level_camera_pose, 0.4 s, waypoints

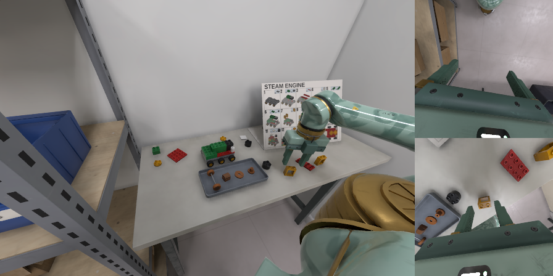R 311 364 354, 0 100 0, 99 0 -13, 46. L -401 277 -334, 1 100 0, 20 0 -98, 110. Base. Head -42 36. Camera 429, 0 59 81, 100 0 0
R578591339500600500599500487046 L400569166501600500520500402110 B500500500 E500500

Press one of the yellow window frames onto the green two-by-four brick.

R578598338500600499599499484046
